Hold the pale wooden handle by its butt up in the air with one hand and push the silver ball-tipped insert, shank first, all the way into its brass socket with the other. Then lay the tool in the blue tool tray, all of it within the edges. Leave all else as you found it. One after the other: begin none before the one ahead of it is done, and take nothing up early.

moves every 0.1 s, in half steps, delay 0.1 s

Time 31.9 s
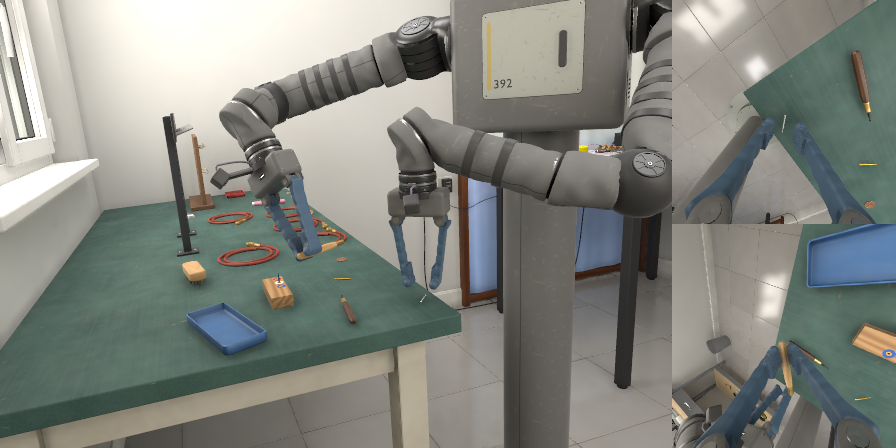C514 R487561448534587464441550563010e463500556 L534584464500600500409500542030e608538431

L500536500500506500500
L500536500
L500530500
L500520500501502502500e509516514
Le506512511
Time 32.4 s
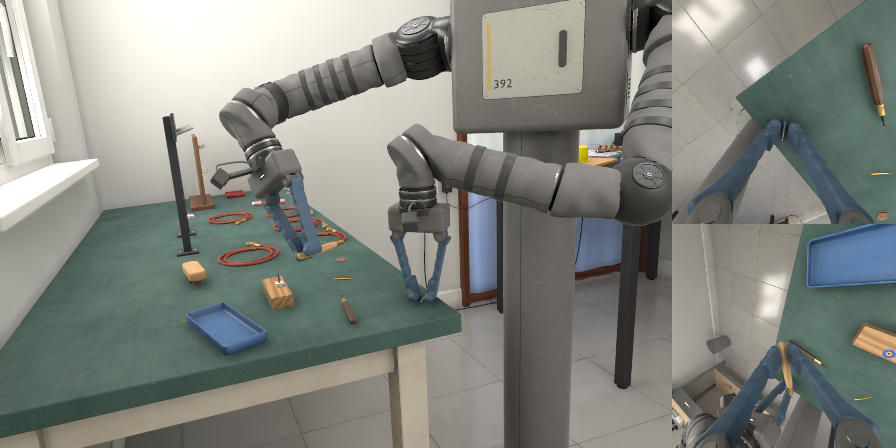C514 R487561448534587464441550563010e463500556 L534591464500600500411500545012e610542434

L500508500500502500494
L500508500500500500494
L500506500500500500495
hold
hold
hold
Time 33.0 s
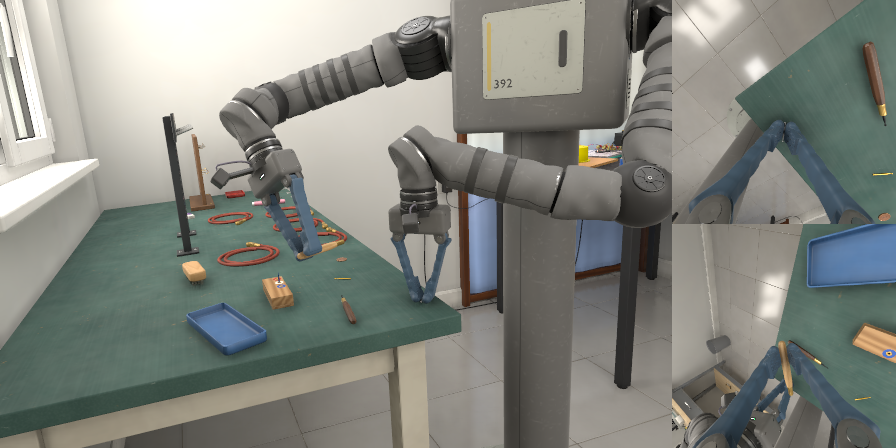C514 R487561448534587464441550563010e463500556 L534591464500600500411500545002e610543435

hold
hold
hold
L502506499
L504508499
L509508495
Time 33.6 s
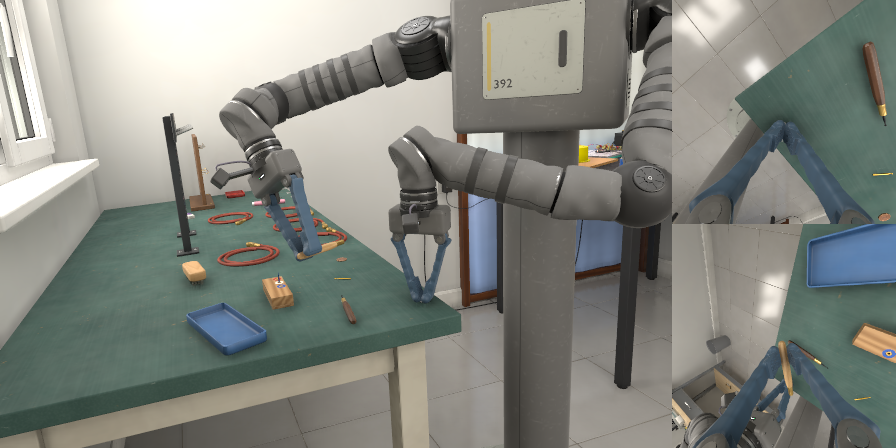C514 R487561448534587464441550563010e463500556 L534591464500600500411500545000e610543435

L515508493
L522508489
L527508487
L527508487
hold
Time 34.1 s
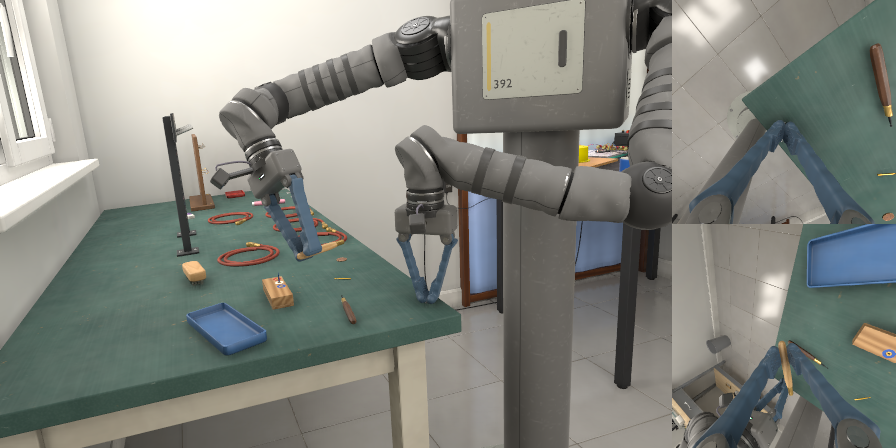C514 R487561448534587464441550563010e463500556 L537591462499600500411499545000e613543433

hold
hold
L500500500500500500500
hold
hold
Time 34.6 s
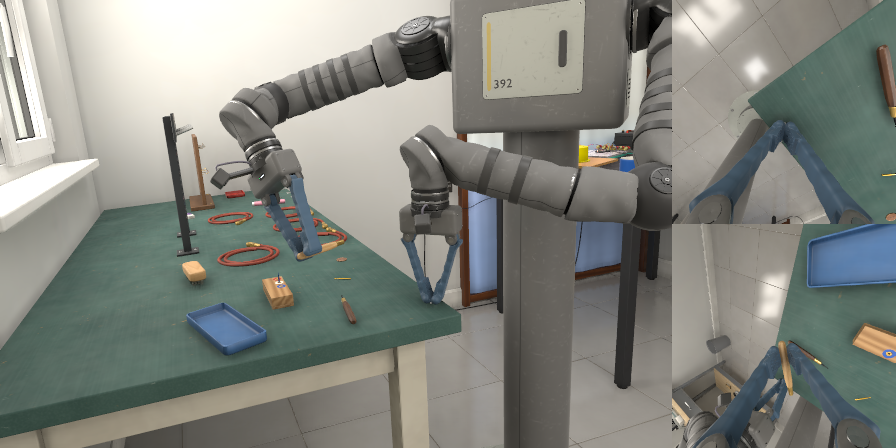C514 R487561448534587464441550563010e463500556 L538591462499600501411499545000e615544432

R500500500
hold
hold
L500502500
L500506500499500498500
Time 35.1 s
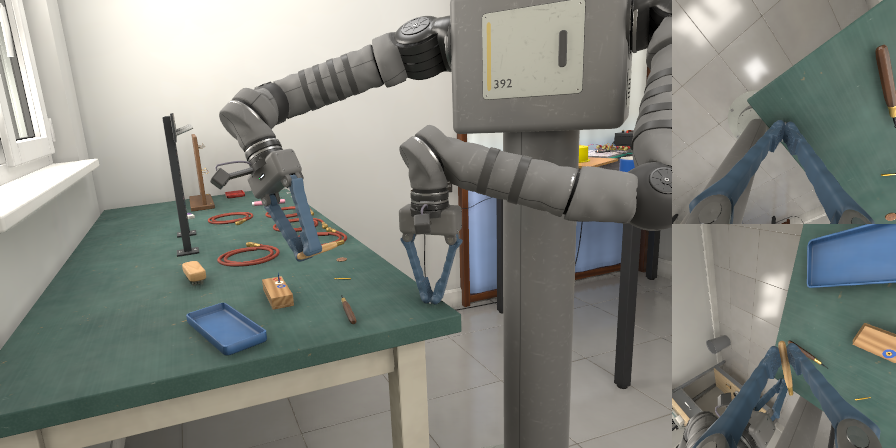C514 R487561448534587464441550563010e463500556 L538591462499600500411499545000e615544432

L504508499
L510508497
L513508494
L515508493
L511508494
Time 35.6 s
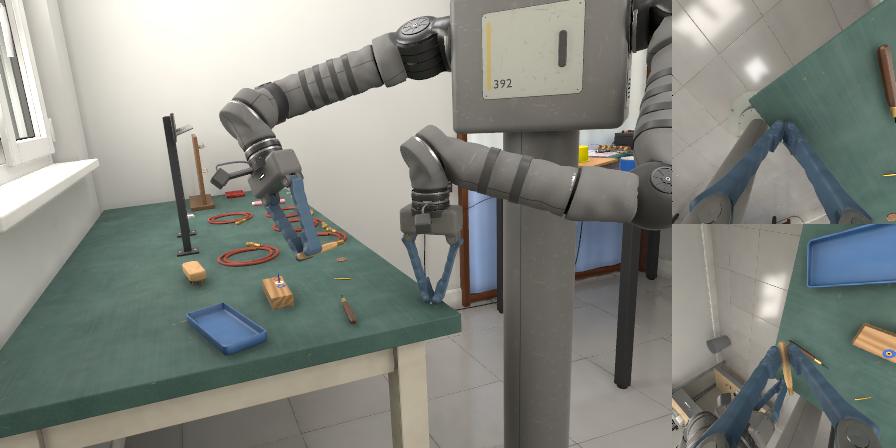C514 R487561448534587464441550563010e463500556 L539591462500600500411499546000e615543432

hold
hold
hold
hold
hold
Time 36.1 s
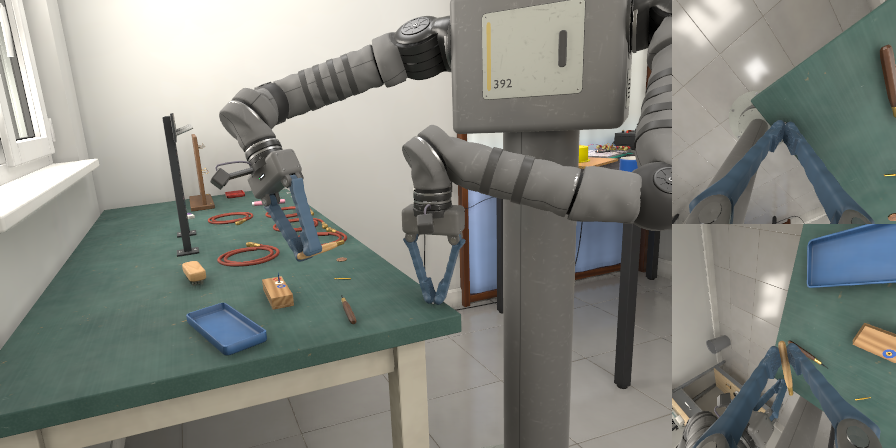C514 R487561448534587464441550563010e463500555 L539591461499600500411499546000e616544431

hold
L509508495
L511508494
L516508491
L518508490
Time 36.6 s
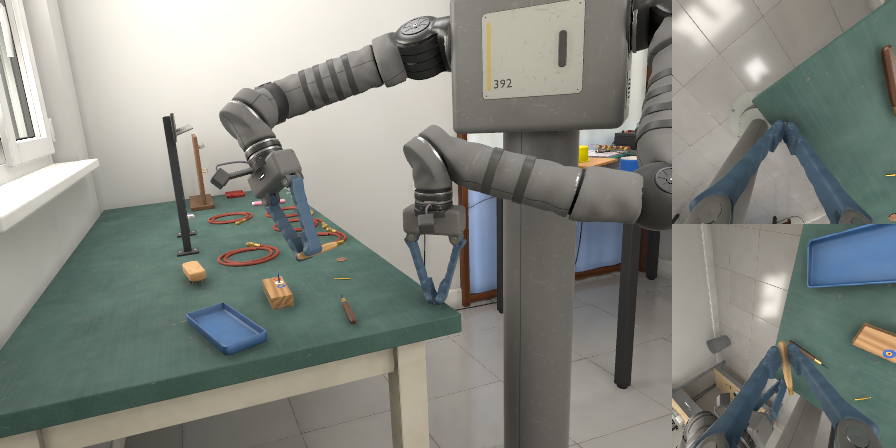C514 R487561448534587464441550563010e463500555 L540591461499600500411499546000e616544431

L520508490
L518508490
hold
hold
hold
